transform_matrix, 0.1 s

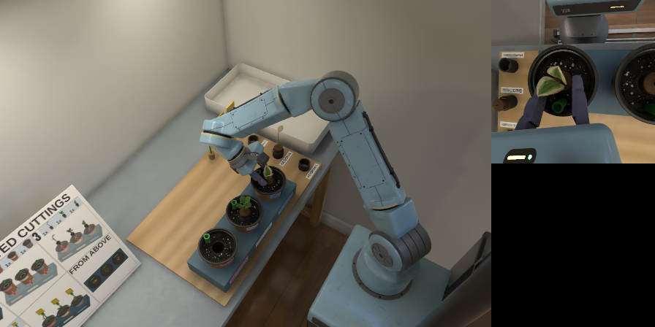R 452 17 924, -67 -12 -73, -20 98 2, 37. Base. Camera 114 556 1797, 37 -50 -78, -83 -55 -4
matrix: -0.717 -0.195 -0.669 0.452 -0.153 0.981 -0.122 0.017 0.680 0.015 -0.734 0.924; gripper: 0.037
base: 0.000 0.000 0.000

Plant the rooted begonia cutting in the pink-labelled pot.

matrix: -0.723 -0.126 -0.679 0.473 -0.098 0.992 -0.080 0.017 0.684 0.009 -0.729 0.951
